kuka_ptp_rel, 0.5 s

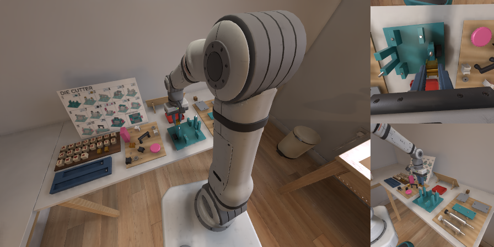R joints -12 9 120 0 51 -2, 461 90 162, 0 0 -100, -24 97 0, 22. Torso joints 428. Base. Camera 0 135 657, 65 -13 -75, -19 -98 0

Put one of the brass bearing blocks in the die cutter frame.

PTP_REL {A1 0.17, A2 2.42, A3 1.91, A4 0.02, A5 -4.35, A6 -0.20}
GRIP(0.4)
